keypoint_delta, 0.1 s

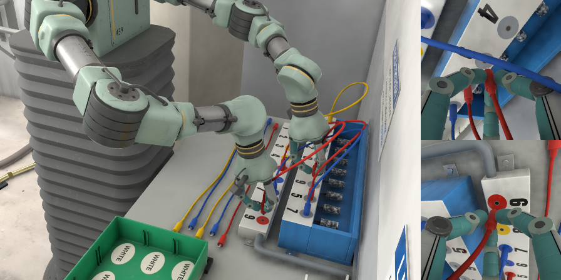R 148 646 787, 27 96 0, -49 14 86, 12, tips 0 -13 146, 13 7 147, -12 6 146. L 275 594 865, 29 95 -10, 69 -14 71, 12, tips 0 13 146, 13 -7 147, -12 -6 146. Base. Camera 730, 2 52 85, 100 -4 0

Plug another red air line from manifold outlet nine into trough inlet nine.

R500500500498500503502499495t500501499i498498499m502499499 L500500500492501492509498509t500499500i496502498m502501499
